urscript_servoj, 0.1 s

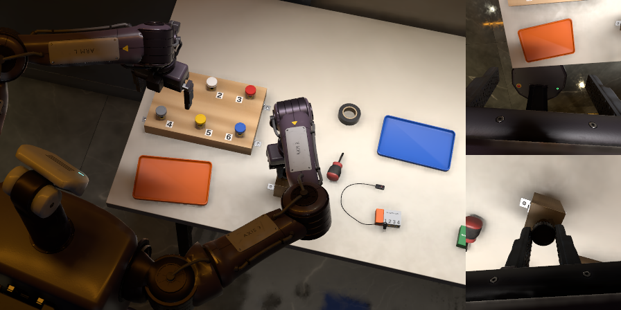R joints 92 40 -111 70 -72 8 89, 573 -298 906, 0 0 -100, -54 84 0, 29. L joints 131 3 -117 77 -77 45 159, 513 2 1171, 0 0 -100, 0 -100 0, 110. Torso joints 775. Camera -323 -490 2667, 44 17 -88, 39 -92 2
servoj([1.6038, 0.6921, -1.9327, 1.2213, -1.2504, 0.1362, 1.5487]) # right
rq_move(188) # right
servoj([2.2882, 0.0538, -2.0440, 1.3481, -1.3425, 0.7856, 2.7812]) # left
rq_move(0) # left
set_torso([0.775])

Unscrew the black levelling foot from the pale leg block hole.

servoj([1.6697, 0.6779, -2.0448, 1.2451, -1.1955, 0.2016, 1.1242]) # right
rq_move(255) # right
servoj([2.2919, 0.0520, -2.0443, 1.3454, -1.3454, 0.7898, 2.7784]) # left
set_torso([0.773])
